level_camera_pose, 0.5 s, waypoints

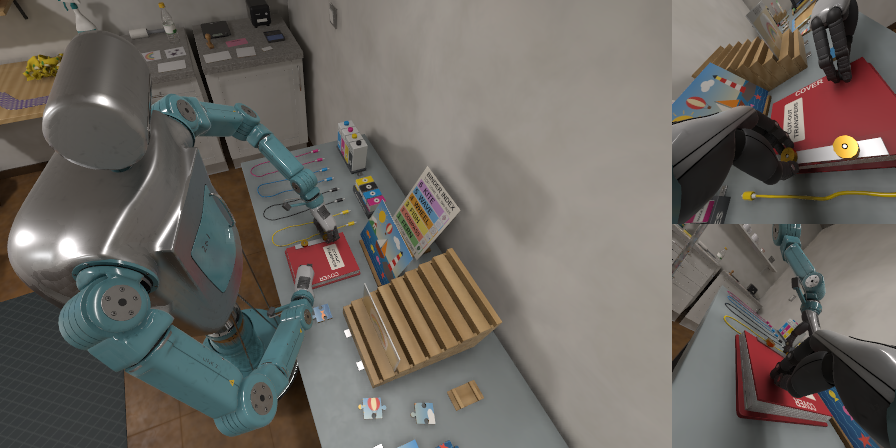R -84 984 512, 7 86 51, 12 -51 85, 0, tips 15 48 122, 24 52 126, 7 52 126. L -28 975 663, 0 100 0, -74 0 67, 18, tips 13 -31 124, 23 -63 125, 6 -65 125. Base. Camera 1020, 1 80 59, 100 -1 0
R479746378507586551512449585000t500500500i500500500m500500500 L493744416500600500426500567018t500500500i500500500m500500500 B500500500

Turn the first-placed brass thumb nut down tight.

R479748377507587549513450586000t501499500i499496498m499496498 L493744416500600500492500600003t503485496i500508497m500507497
